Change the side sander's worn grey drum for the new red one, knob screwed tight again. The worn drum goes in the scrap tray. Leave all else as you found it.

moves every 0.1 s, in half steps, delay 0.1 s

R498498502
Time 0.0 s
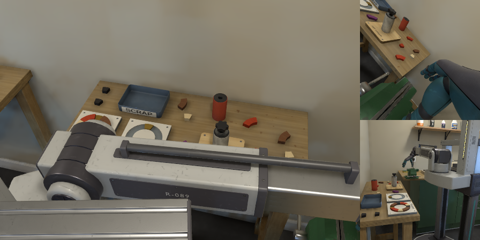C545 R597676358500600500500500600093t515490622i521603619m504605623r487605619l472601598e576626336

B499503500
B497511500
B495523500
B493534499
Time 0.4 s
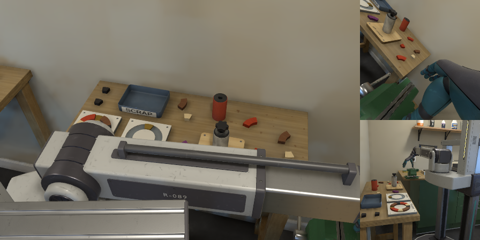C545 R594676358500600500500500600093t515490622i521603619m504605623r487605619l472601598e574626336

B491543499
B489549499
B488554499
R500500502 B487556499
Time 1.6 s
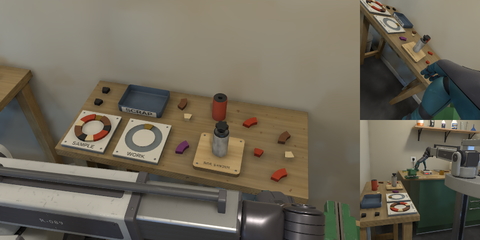C545 R542676345500600500501500600093t515490622i521603619m504605623r487605619l472601598e521626323

hold
hold
hold
hold
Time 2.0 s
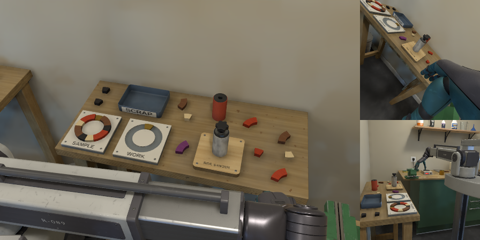C545 R542676345500600500501500600093t515490622i521603619m504605623r487605619l472602598e521626323

Ri501500500r500495501l500499500
Rm501500500r500474502l501486506
Ri502500500m502500500r501442487l504458504
Rm502500500r503438465l508441486
Rr504459462l508450469
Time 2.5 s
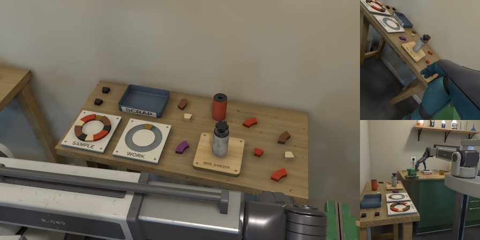C545 R543676345500600500501500600093t515490622i522603619m505605623r487574621l473583605e522626323

Rr503484472l506474470
Rl503492483
Rr500499495
R496498512500504500500t500503500i500498501m500497500r500499497l501499497
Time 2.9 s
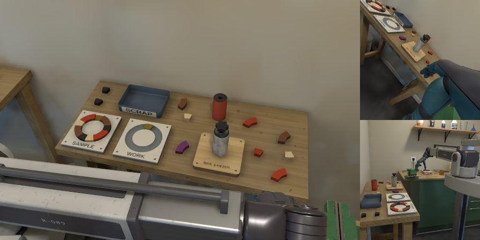C545 R543676345500600500501500600093t515490622i523603619m506605623r491532581l481533574e522626323

R493494532500512500500t500507500i500494502m500493500
R489490558500524500500t500509500i500492503m500491500l501500499
R482486586500534500500t500510500i500490503m500490500
R478484603500542500500t500511500i500490502m500489500
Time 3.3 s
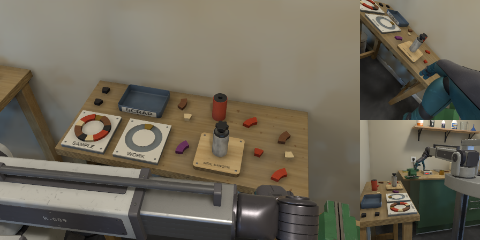C545 R542675351500600500510500599087t515497622i523598621m506599623r491531578l481532571e518626328

R477482609500546498500t500511500i500490501m500489500
R477482609500546498500t500504500i500498500m500498500
R477482609500546498500t501516499i500492501m500493499r500499497l501500498
R477482609502546500500t500497500i500497500m500498500r500500499l501500500
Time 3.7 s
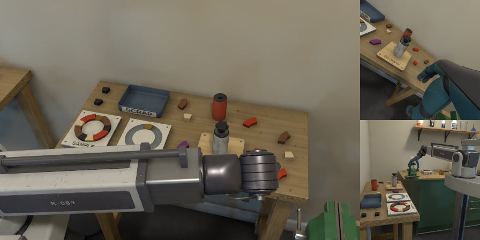C545 R537672373500600499541501591063t515508622i523587623m506587623r491531578l482532571e505623348

R475482611502546500500t500498500i500497500m500497500
R477482611502546498500t499497500i500501499r500500501
R477482611500546498500m500499500
R477482611500546498500t500510499i500498500m500494499r500500499
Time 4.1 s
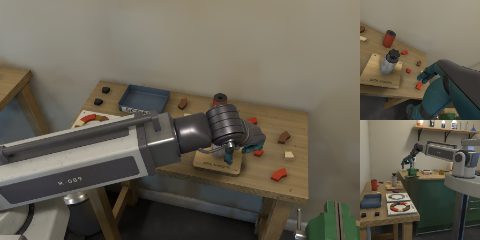C545 R533668399500600500572501569058t515511622i523583623m506584623r491531578l482532570e490620375

R477482611500546498500t500501500i500499500m500499500r500501500
R477490607502544498500m500501500
R480502604502542500500
R484518582500534500500
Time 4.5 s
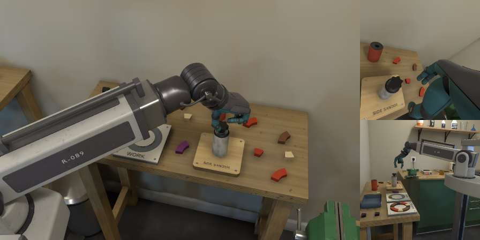C545 R529665419500600499589500546053t515514622i523582623m506582623r492532578l482532570e483618393

R491534542500518500500r500499500
R496536512
R500520500
hold
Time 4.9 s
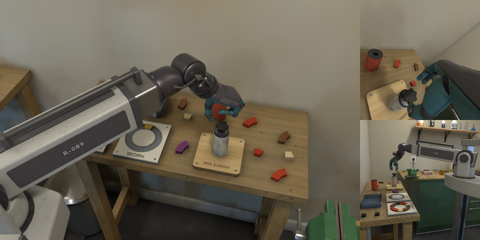C545 R527671429500600500595500531055t515512622i523583623m506583623r492531579l482532570e480622405

hold
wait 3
R498500504
hold
hold
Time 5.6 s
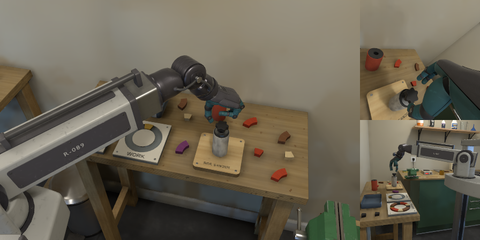C545 R527671429500600500595500532055t515512622i523583623m506583623r492531579l482532570e480623404

hold
R504512498500504500500t500503500i500496500m500497500
R506526494500508500500t500506499r500500499
R504536496500508500500t501520496i500489499m500491498r500499497l501500498
R502540498t500501500i500498500m500498500r500500499l500501500
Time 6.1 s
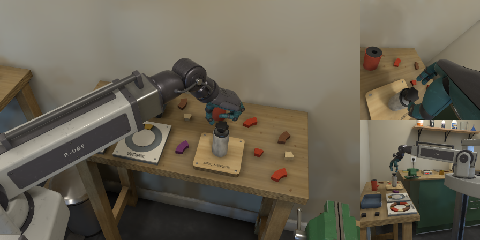C545 R527674429500600500596500529050t515515622i523580623m506581623r492531579l482532570e481625404

R500538500500502498500t500497501m500499501
R500534502t500497501i500498500m500499500r500500499l500500501
R500522502t501504500i500495500m500496500r500499497l501499498
R500506502t501507499i500493500m500494499r500499496l501499497
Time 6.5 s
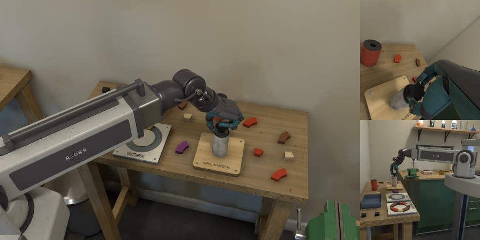C545 R528682428500600500596500527043t515519622i523576623m506577623r492531578l482532570e480632404

Rt500501501i500500501m500499501r500500501l500500502
Rt499498501i500499501m500498501l500501503
Ri500496500m500495501
Ri500491499m500491500
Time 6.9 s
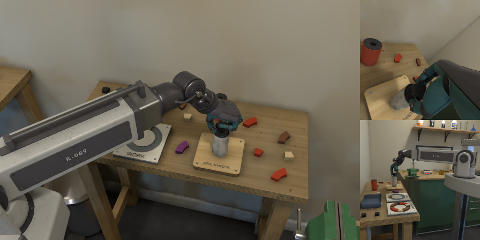C545 R528683428500600500596500527037t515521622i523572624m506573623r492531578l482532570e480632404

Rm500494500
Ri500498500m500495500
Rt502520495i499490498m500492497r500500498l501500499
Rt504536486i497481494m499484492r500499496l501499496
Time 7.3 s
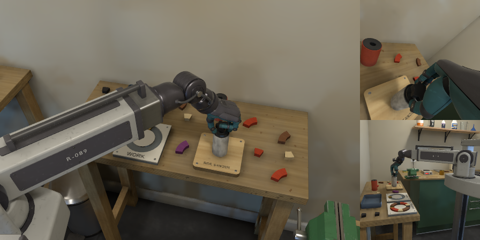C545 R528683428500600500596500527031t515520622i524567623m506565623r492531578l482532570e481632404

Rt506544478i496474491m499479488r500499496l502499496
Rt505542479m499480489r500499496l502499496
Rt506542479i498474492m499479490r500499496l502500496
Rr500499496l501499496
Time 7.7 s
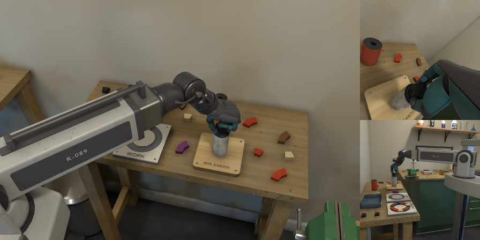C545 R528683428500600500596500527025t515525621i521565623m506563622r492530574l483531565e480633404

Ri499473491r500499496l501499496
Rt505540480i496475492m497480490r500499496l500499496
Rt506537482i493479493m496481490r500499496
R496496504500490500500t509529489i492485496m498487494r500499496l500500498
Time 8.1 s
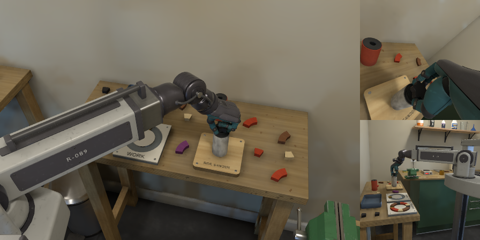C545 R528683428500600500596500527024t511525621i526564623m506563623r492529569l484530560e481633404

R496496502500474500500t509526491i497484496m501488495r500499496l500501498
R496496502498456500500t508525491m501489495
R496496504498438500500t506527489i496481494m500487494r500500497
R496496504500418500500t505527490
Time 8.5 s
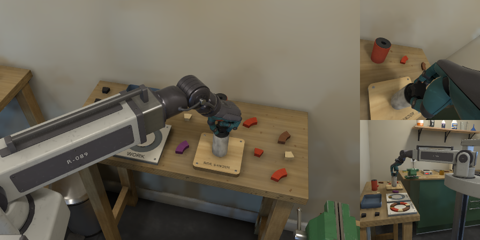C545 R528683428500600500588500548025t515525622i526566623m506564623r492528566l483531557e482632401

R496496502500402500500t505530488i495479494m499486493r500501498
R496496502500392500500t503515496i497489498m500492497r500500499
R496496502500388500500t500499500i501500500m501500500r500500501
R496494500502410502500t500498500i501500500m501501500
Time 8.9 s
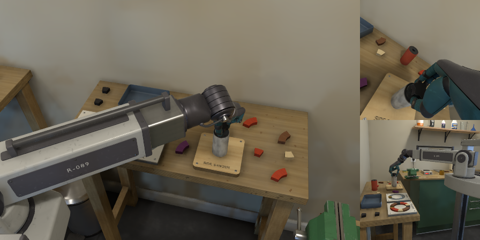C545 R528683428501600499535500594026t515525622i524568624m505564623r492528565l483531557e495632393

R496496500502454502500i501500500m500501500
Rt500499500
Rt500498500i500499500m500500499
Rt500496500i499504499m500505499r500500502l500500502
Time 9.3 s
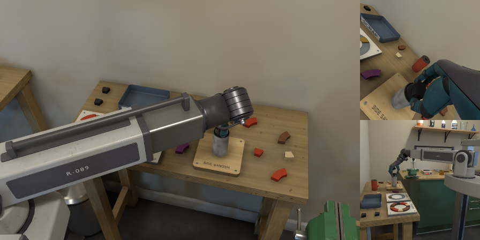C545 R527683428500600500505500600031t515523622i526570624m506568624r492528566l483531557e506632392

Rt500494500i499508499m501509499r500500504
R498498502t500496500i498508498m501510499r499502507l499500508
Rt500499501i498503500m501505500r499502508l499501507
Rt500501500i499499500m500501500r499503507l499501507
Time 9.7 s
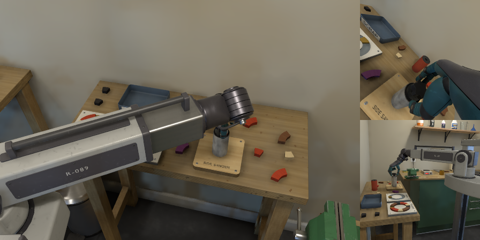C545 R527683428500600500506500600045t515518622i524578622m507578622r492529573l482531564e506632392

Rm500499500l500501506
R498500502500526500500i500499500r500501502l500501505
R498498502498574500500m500499500l500501502
R496496502498608500500l500501502
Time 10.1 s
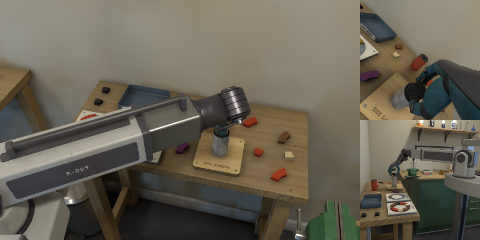C545 R527683428500600500520500598043t515519622i524577623m507577622r491531578l482532569e504632392

R496494502500618498500
R498494504500618498500
R500492504500616498500
R500492504498618498500
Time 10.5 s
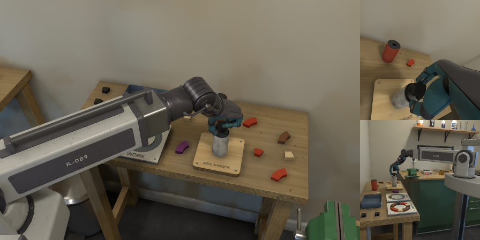C545 R527682428498600500586501551043t515519622i524577623m507576623r491531578l482532570e485631398

R500492504498620498500
R500492504496622498500t500502500i500498500m500498500
R500492502496624498500t500504500i500495500m500496500
R500494502496608498500m500496500
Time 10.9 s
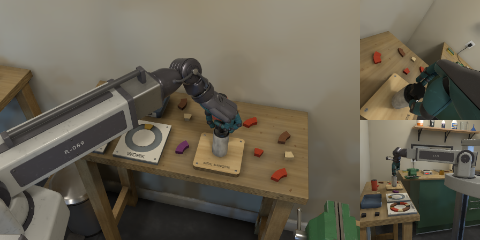C545 R527681428499600501594501466040t515520622i524575623m507575623r491531578l482532570e480630416

R500496504496570498500t500504500i500496500m500496500
R500496504498518500500t500499500i500499500m500499500
R500498502498450500500t502513497i499494499m499494498r500500498l501500499
R500500500498400500500t504528490i498487497m499486495r500499496l501499496
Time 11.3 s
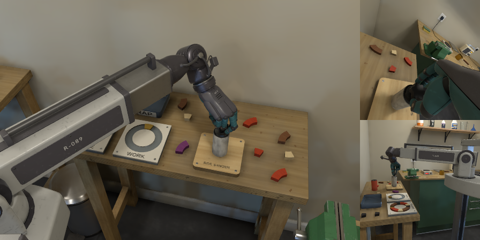C545 R527680428500600500583500444033t515523622i524570623m506572622r491531578l482532570e483630425

R498500500500380500500t505538483i498481495m499481493l502499496
R500498500502378500500t503537483i498481495r500499496l502499496
R500498500502380498500t502536484i498480495m500482493r500499496l502500496
R500498500502382498500t500531487i498482496m500484495r500499496l501499496
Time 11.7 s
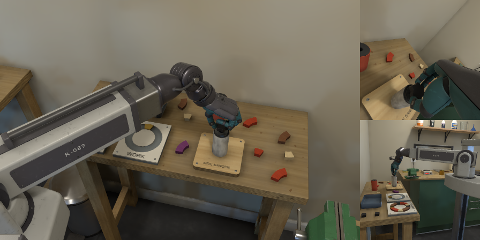C545 R527680428499600499599501516030t517525621i523569623m505570622r492530574l483531565e480630410

R500498500502384498500t499527490i499486497m500487496r500499496l501499496
R500498500502384500500t499518494i499491498m500491497l501500498
R502498500502380500500t500505499i499497500m500497499r500500501l500501501
R502498502502386500500t501500500i499500500m500500499r500501502
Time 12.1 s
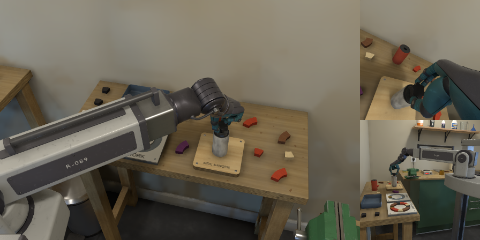C545 R527680428500600499553501585031t517525621i524570623m506571623r492529570l484531561e490630395

R502498502502420500500t500499500l500500502
R500498502502468502500i500500499m500501500
R498500502500538502500t499500499i500500499l500500501
R498500502500592502500t499498499i500503500m500504500
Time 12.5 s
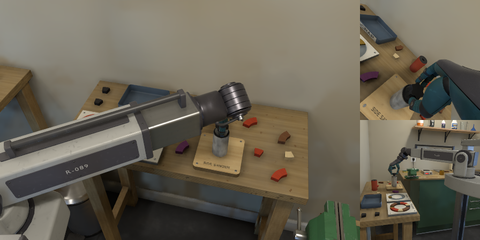C545 R527680428500600500521500598034t517523621i523572623m506572622r492530572l483531563e501630392

R498500502500616500500t499494500i500505500m500505500r500500502l500500503
R498500502500618500500t499496500r500501503l499501505
R498498504500618498500t499498501i500501500l499501506
R498498504500618498500t499500501m500500501r499501503
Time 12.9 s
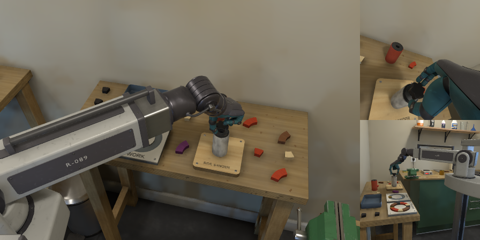C545 R527680428499600500587501549044t516518621i523577623m506577622r492531576l482532567e483630400

R500498504498618498500
R500498504496622498500t499501500l500501502
R500498504496624498500t499505500i500496500m500497500
R500498504496620498500m500494500
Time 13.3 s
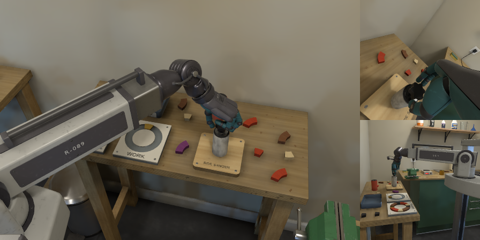C545 R527680428499600501597501475042t515519622i523576623m506576623r491531578l482532570e479630414

R500498504496588498500t500505500i500496500
R500500504498544500500t500504500i500497500m500496500
R500500502498480500500t502514497i500495500m500494498r500499498l501500500
R500500502498428500500t504528489i499487497m500485494r500499496l501499497
